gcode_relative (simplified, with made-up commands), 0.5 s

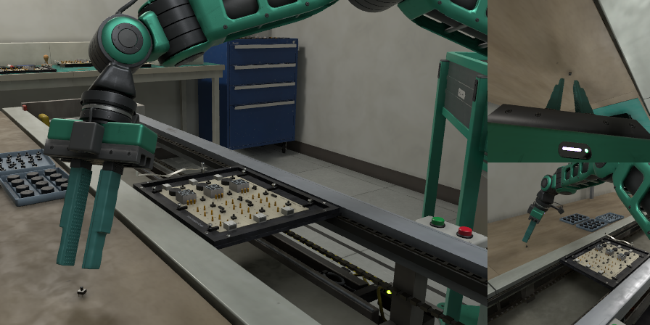R 671 -814 51, 46 -3 -89, 8 100 0, 24. Camera 1158 -516 322, -94 -19 -27, -20 98 1

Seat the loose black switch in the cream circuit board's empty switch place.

G91 G1 X5.7 Y0.1 Z-21.3 A0.1 B-0.1 C2.5 S23.6
